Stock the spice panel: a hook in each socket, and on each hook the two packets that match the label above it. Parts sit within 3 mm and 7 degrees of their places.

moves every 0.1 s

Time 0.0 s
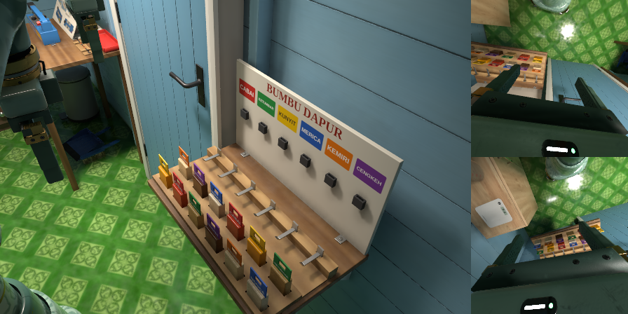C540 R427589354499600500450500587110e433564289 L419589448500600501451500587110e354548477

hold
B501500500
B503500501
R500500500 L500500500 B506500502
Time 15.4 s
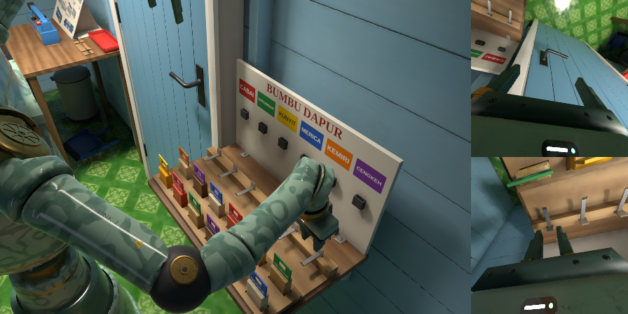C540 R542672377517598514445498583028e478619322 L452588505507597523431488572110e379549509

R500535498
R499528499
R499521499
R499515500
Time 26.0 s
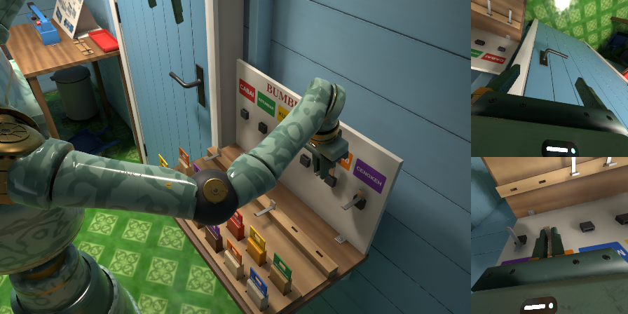C540 R550647409516598514443498582009e488609354 L452588506507597523431488572110e379549509

R502503501
R500503499
hold
R499501500
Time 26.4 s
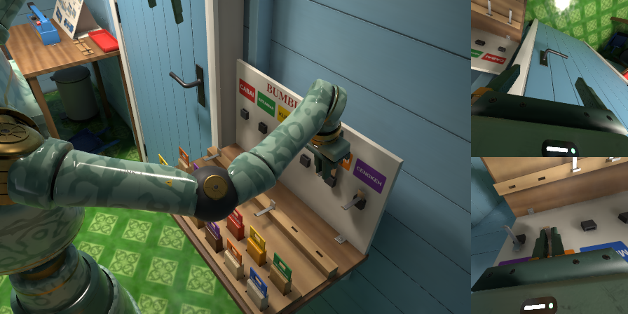C540 R551648409517598514443498582009e488610355 L452588505507597523431488572110e379549509

hold
hold
hold
R500500500
R500501500
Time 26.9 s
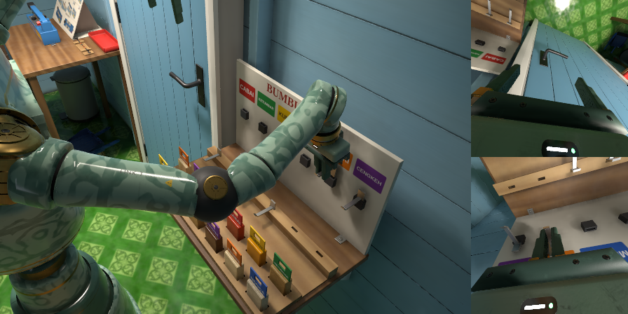C540 R551648409517598514443498582009e488610355 L452588505507597523431488572110e379549509

R499502500
R499502499
R499502499
R499502500
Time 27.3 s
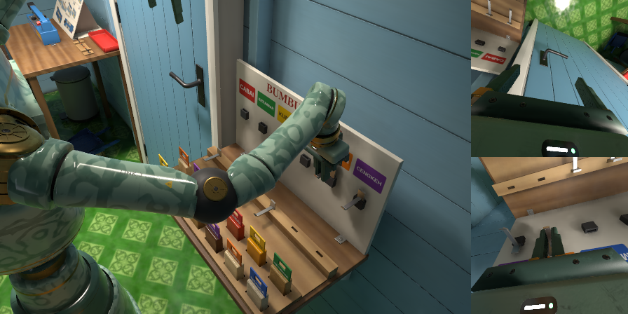C540 R550649409517598514443498582009e488610355 L452588505507597523431488572110e379549509

R500502500
R500502500
R499503500
R499504500
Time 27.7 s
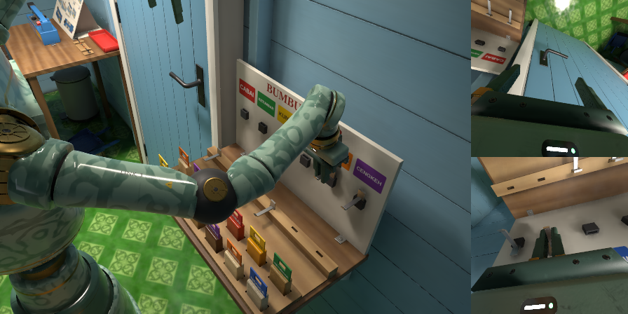C540 R550651410517598514443498582009e488611355 L452588505507597523431488572110e379549509

R499504499
R499504499
R500505499
R499505499
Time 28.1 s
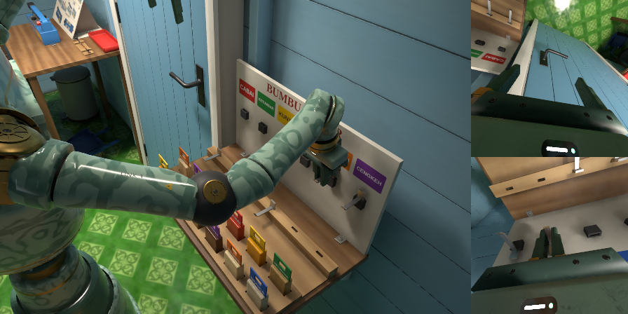C540 R551653409517598514443498582009e488612355 L452588505507597523431488572110e379549509

R499505500
R499505499
R499505499
hold
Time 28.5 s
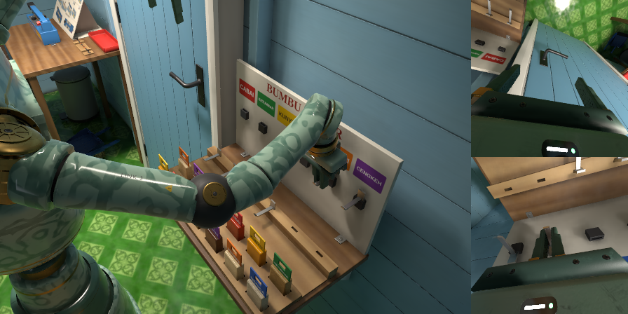C540 R551656409518597514443498582009e487613354 L452588505507597523431488572110e379549509

hold
R500499500500500500500
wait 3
R499499499500500500519
hold
hold
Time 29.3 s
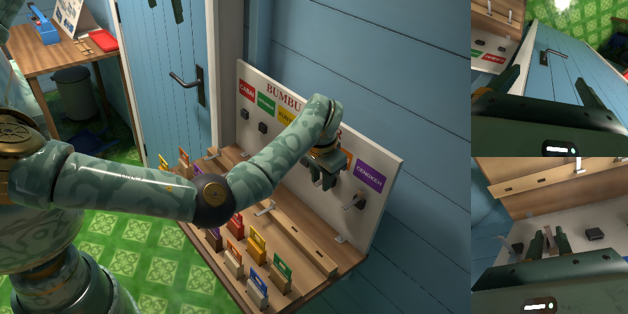C540 R551655409517597514443498582028e487613354 L452588505507597523431488572110e379549509

R500500500
R500500500
R495499497
R487499492
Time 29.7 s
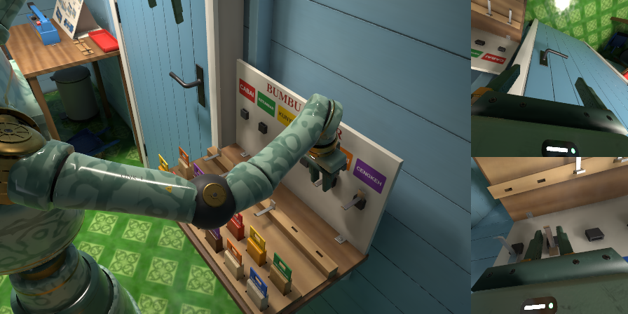C540 R550656409517597514443498582028e487614353 L452588505507597523431488572110e379549509

R476502487
R465505486
R459511495500501500500
R459520510
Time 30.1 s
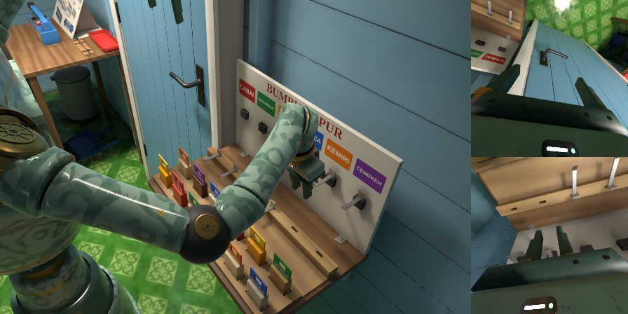C540 R536658405519597514444499583028e484618340 L452588505507597523431488572110e379549509

R461527519
R463530520
R469531515
R478532509
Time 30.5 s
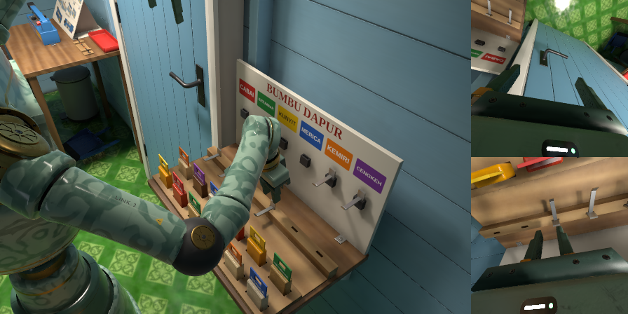C540 R520671413518597513444499583028e481625340 L452588505507597523431488572110e379549509

R487527503
R494518500500501500500
R498509499
hold
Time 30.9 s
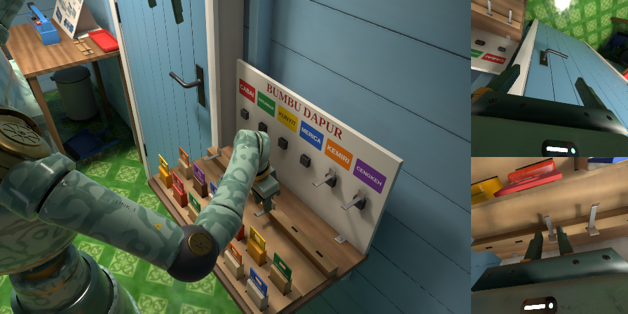C540 R517680414518598513445499583028e479629340 L452588505507597523431488572110e379549509

R499500500
hold
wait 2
R500507499
R499514499
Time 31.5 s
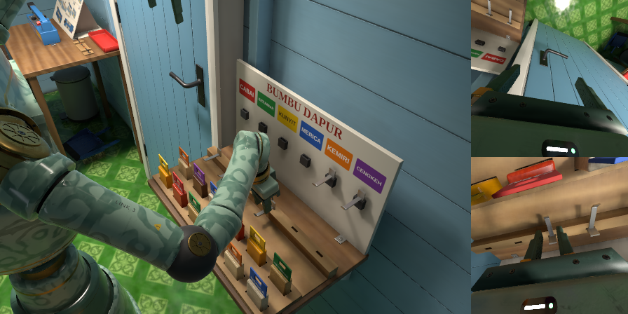C540 R517681414518598513445499583028e479630340 L452588505507597523431488572110e379549509

R499515500
R499513500500499500500
R499510499
R500507499
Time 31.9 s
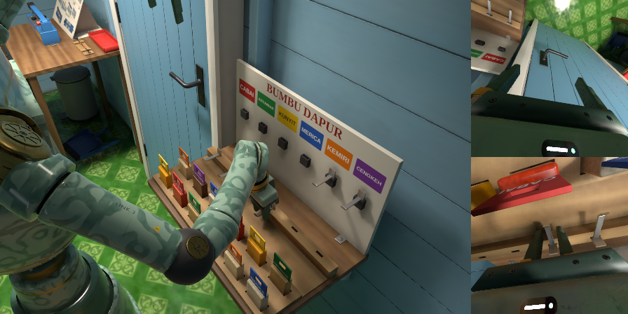C540 R517687414517598513444499583028e477632340 L452588505507597523431488572110e379549509

hold
hold
hold
R499499500501500500472
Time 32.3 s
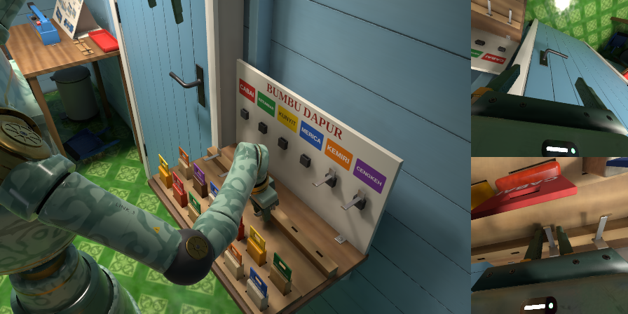C540 R517688414517598513444499583028e477632340 L452588505507597523431488572110e379549509

hold
R500500499
hold
hold
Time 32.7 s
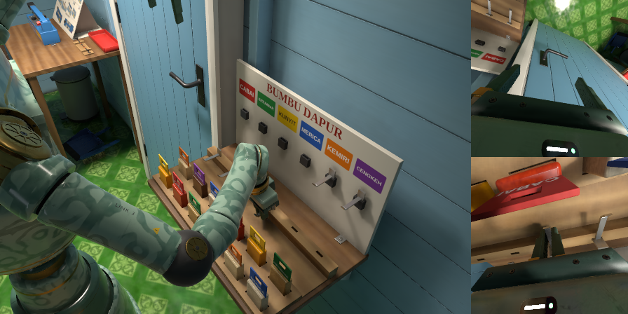C540 R517688414517597514444498583009e477633340 L452588505507597523431488572110e379549509

hold
hold
hold
R499490500
R500479500
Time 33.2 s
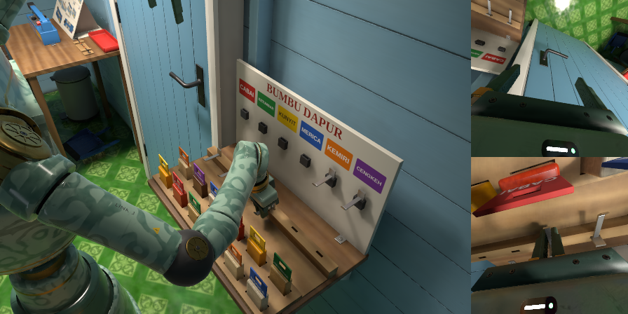C540 R517686413518597514444498583009e477632340 L452588505507597523431488572110e379549509

R502466501
R503455503
R509452507
R516453511
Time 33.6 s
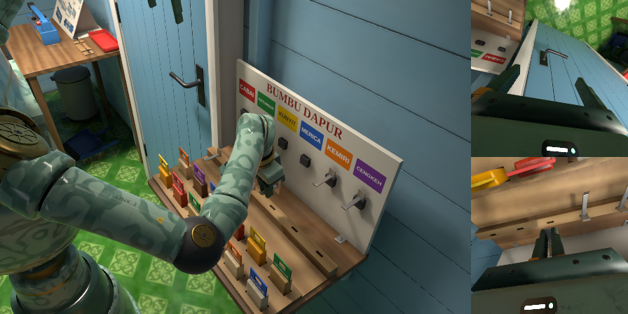C540 R520667415517597514444498583009e482625341 L452588505507597523431488572110e379549509

R521455515
R523457517
R526462519
R527470520
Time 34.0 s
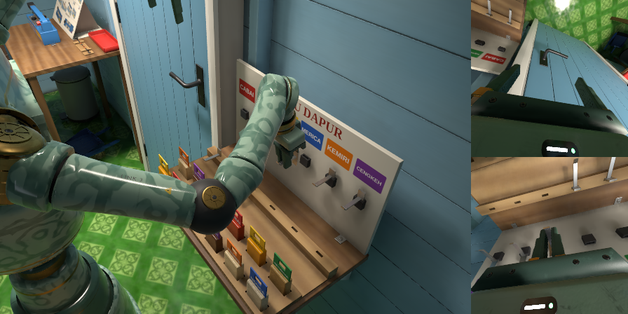C540 R531649423517598514444498583009e487615353 L452588505507597523431488572110e379549509

R523484517
R518497512500499499500
R510503506
R503503502
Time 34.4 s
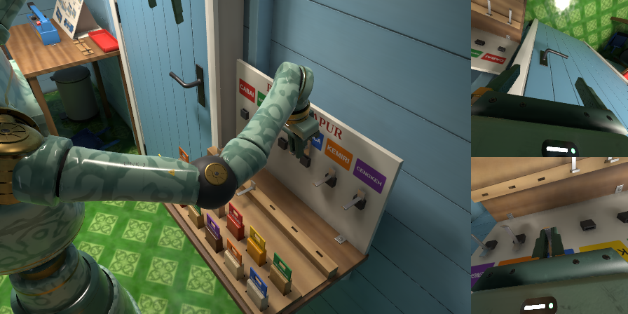C540 R538648428517598514443498582009e487611363 L452588505507597523431488572110e379549509

R500502500
R499501500
R499501500
hold
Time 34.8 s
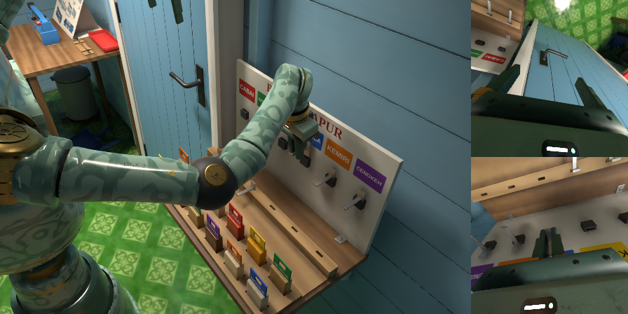C540 R538648428517597514443498582009e487611363 L452588505507597523431488572110e379549509

hold
hold
R499501499
hold
R499501499
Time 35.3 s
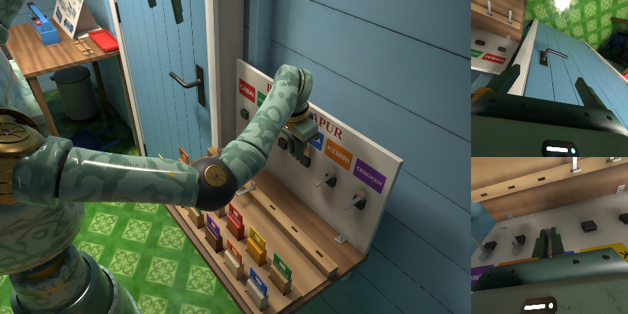C540 R537649428517597514443498582009e487612362 L452588505507597523431488572110e379549509

R499502500
R500503500
R500502500
R499502499
